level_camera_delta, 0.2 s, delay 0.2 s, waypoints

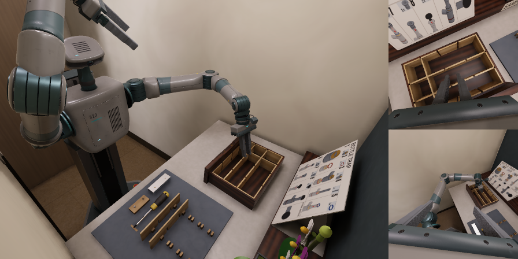R -230 172 777, 54 72 44, 41 24 -88, 128. L 284 706 745, 21 93 -29, -82 1 -57, 22. Base. Camera 849, 2 60 80, 100 -3 0

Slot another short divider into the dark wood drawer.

R500500500501500500500 L391500406501544501500 B499500500
